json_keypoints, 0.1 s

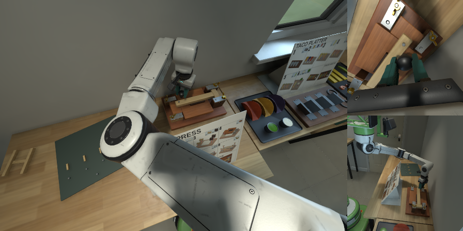R 844 27 144, 0 0 -100, 67 75 0, 32. Base. Head -17 63. Camera 503 177 619, 43 -13 -89, -29 -96 0
{"arm": {"points": [844.0, 27.2, 264.1, 826.7, 7.8, 144.1, 861.2, 46.5, 144.1]}, "base": [0.0, 0.0, 0.000], "head": [-0.299, 1.100]}

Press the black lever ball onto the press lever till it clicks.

{"arm": {"points": [843.6, 27.5, 263.5, 829.6, 11.6, 143.5, 857.9, 43.3, 143.5]}, "head": [-0.298, 1.100]}
